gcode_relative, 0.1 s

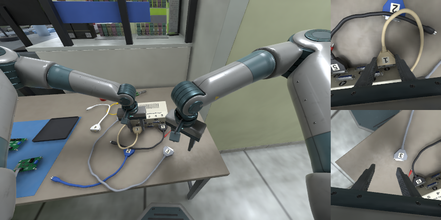R 391 -66 912, 9 -6 -99, 56 83 0, 64. L 526 170 828, 11 2 -99, -14 99 1, 53. Base. Camera 137 2 1340, 73 1 -68, 2 -100 0

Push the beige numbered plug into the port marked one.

T2 G91 G1 X-1.2 Y0.2 Z0.1 A-0.5 B0.6 C0.0 S43.1
